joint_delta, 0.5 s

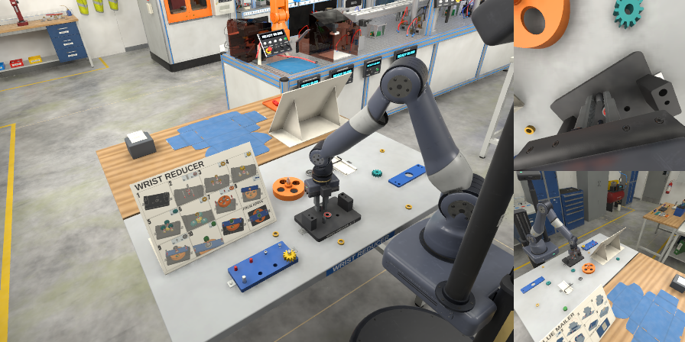R joints -28 38 99 0 43 43, 423 191 36, 0 0 -100, -25 -97 0, 19. Torso joints 526. Base. Camera -292 804 834, 74 -38 -56, -51 -86 -8

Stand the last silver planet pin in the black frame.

R491459490499551510500 B500500500
